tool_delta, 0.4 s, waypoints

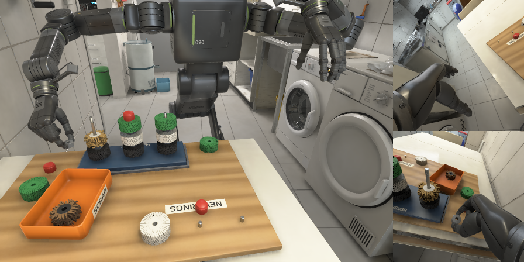R -370 356 557, 34 94 -1, -3 0 -100, 11, tips 15 28 124, 15 63 125, 6 45 63, -10 42 56, -22 42 51. L 315 162 622, 0 100 0, -20 0 98, 96, tips 15 12 123, 21 -106 124, 4 -106 125, -13 -107 122, -28 -104 102. Base. Camera 421, 0 49 87, 100 -1 0

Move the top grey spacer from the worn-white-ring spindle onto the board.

R489500532500500500489t501514496i502487496m500500500r500500500l500500500 L500499500 B500500500
